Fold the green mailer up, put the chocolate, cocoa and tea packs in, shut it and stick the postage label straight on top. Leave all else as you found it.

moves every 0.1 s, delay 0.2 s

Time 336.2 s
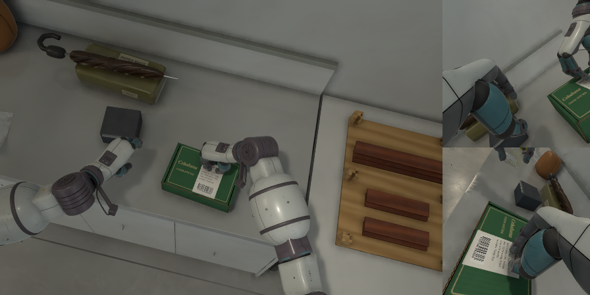C565 R524811378500600500413500550006t521542653i530567655m506568654e578759261 L462784375522588542459547422030t521477653i522407655m509446593e330774297

R500506499t500505500
R500498499t500506500
R500490499t500507500
R497486493t501503500
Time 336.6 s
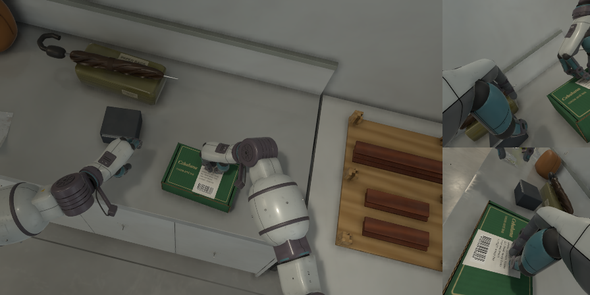C565 R524811378501600499413501550000t521545654i530564655m506565654e578759261 L461785375522588541459547422030t521477653i522407655m509446593e330774297

R494487484t502514495i499491496m500496498
R491497478t502519493i499488495m500494497
R492503480t504532486i499479490m500490495
R496509489t505533484i499477489m501491495
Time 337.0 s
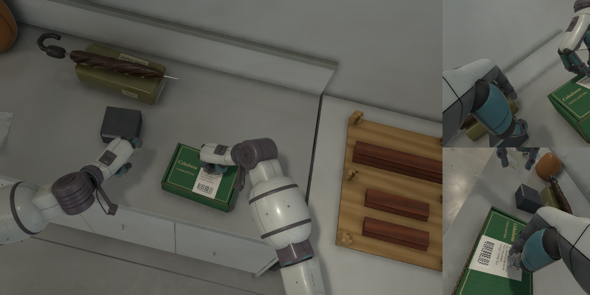C565 R521806372501600500413501550000t521551653i529564655m506562653e581758256 L461784375522588542459547422030t521477653i522407655m509446593e330774297

R499511497t505531485i499478489m501492496
R500513500t504523489i499483492m501495497
R500512500t503519491i499485493m500496498
R500507500t502513494i499490496m499498499
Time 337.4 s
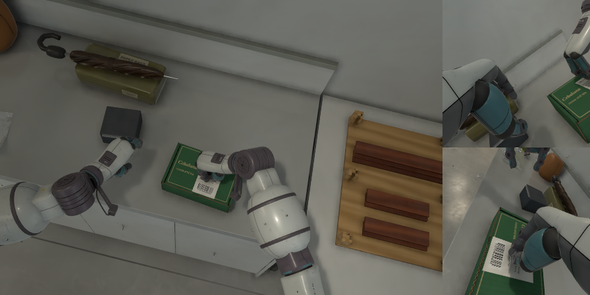C565 R520811369500600500413500550000t521553652i531564654m507560653e581760254 L461784375522588542459547422030t521477653i522407655m509446593e330774297

R500504499t502516493i499489495
R500496499t504528487i497482491m500494497
R500488498t505531485i498479490m501493496
R497484492
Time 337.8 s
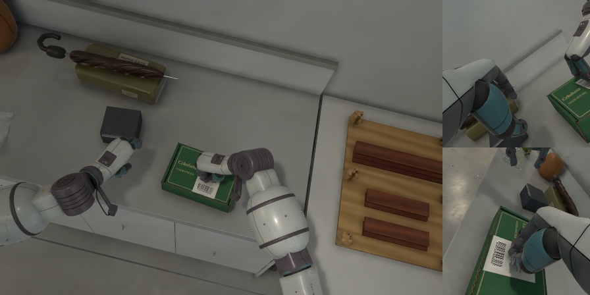C565 R520811369500600500413500550000t521553652i531563654m505560652e581760253 L461785375522588541459547422030t521477653i522407655m509446593e330774297

R494488484i500478489
R492498480t506531486i501477489m501493496
R493504482i501477489
R496509489t506530486
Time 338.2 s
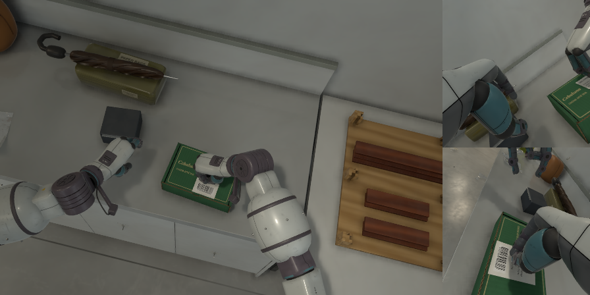C565 R518806364501600500413500550000t520554651i530563654m505560652e583759250 L461784375522588542459547422030t521477653i522407655m509446593e330774297

R498511496t505527487i498479490m501494497
R500512500t504520491i499484493m501497498
R500512500t503513494i500488495m501499499
R500508500t502507496i501492497m500501500
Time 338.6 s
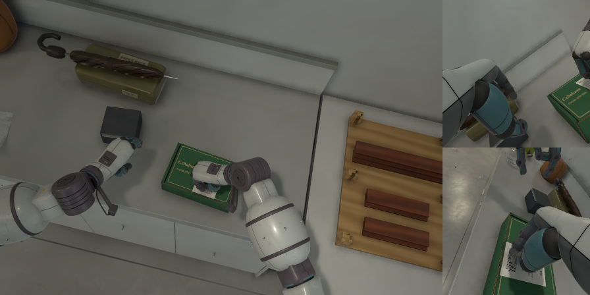C565 R517811361500600500413500550000t520554652i529564655m505560652e584761247 L461784375522588542459547422030t521477653i522407655m509446593e330774297

R500503499t501502498i501497499m500502501
R500495499t500497500i501501500m499503502
R501483499t500497500i501502501m499504502
R507466498t500491501i501508502m499510502e512484500
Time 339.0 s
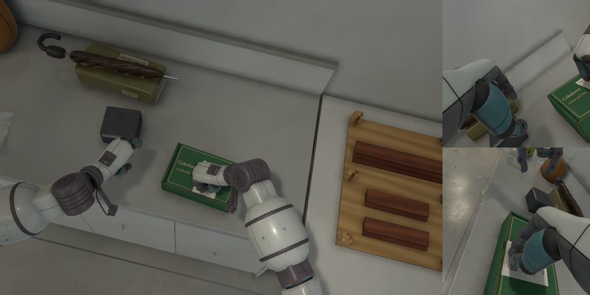C565 R517811361500600500413500550000t520551651i531564654m505562653e583761247 L461785375522588541459547422030t521477653i522407655m509446593e330774297

R516457495t500479502i500521502m500516501
R530463490t500473501i500525501m501528501
R541474487i499522499m501521500
R548482485m501514499
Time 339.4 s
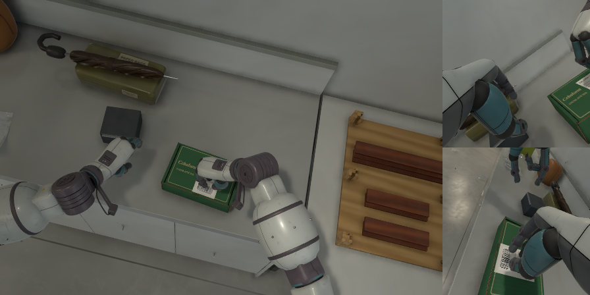C565 R524796359501600500413500550028t520532653i532582657m505580655e589753245 L461784375522588542459547422030t521477653i522407655m509446593e330774297

R550484485t501496500i499505499
R550486485t501499500
R546487486
R529492491
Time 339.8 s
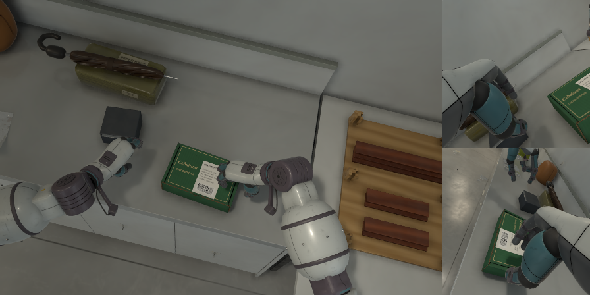C565 R545788353500600500413500550052t521521653i531594655m506594654e597746236 L462784375522588542459547422030t521477653i522407655m509446593e330774297

Ri499499499
Rt501501501m500499500
hold
hold
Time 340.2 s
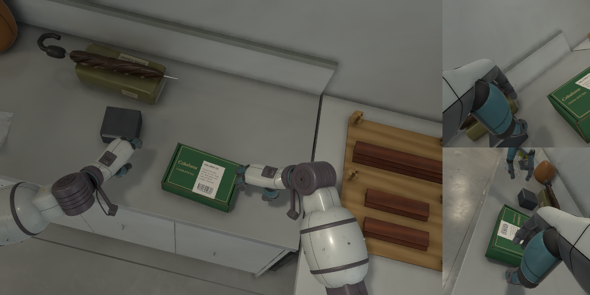C565 R553786351500600500413500550051t521522653i530593654m506594654e599744232 L461784375522588542459547422030t521477653i522407655m509446593e330774297

hold
hold
hold
hold
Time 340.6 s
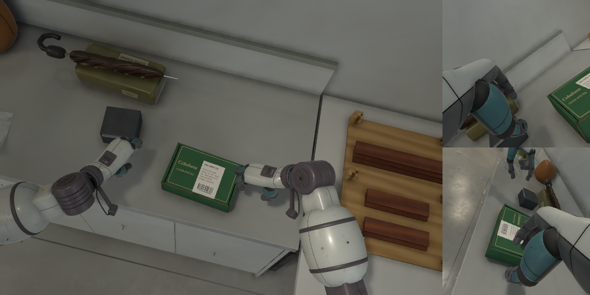C565 R553786351500600500413500550050t521522653i530593654m506593654e599744233 L461784375522588542459547422030t521477653i522407655m509446593e330774297

hold
hold
hold
hold
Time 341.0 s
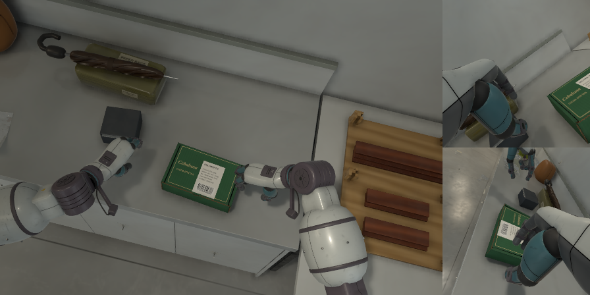C565 R553786351500600500413500550050t521522653i530593654m506593654e599744233 L461784375522588542459547422030t521477653i522407655m509446593e330774297

hold
hold
hold
hold
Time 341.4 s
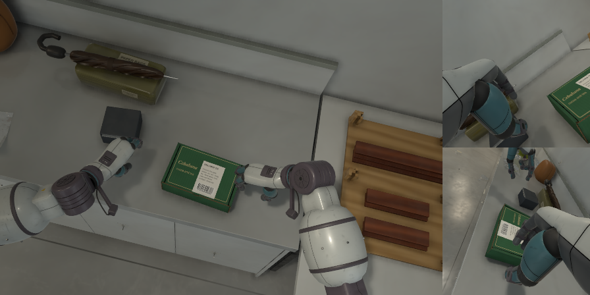C565 R553786351500600500413500550050t521522653i530593654m506593654e599744233 L461784375522588542459547422030t521477653i522407655m509446593e330774297

done
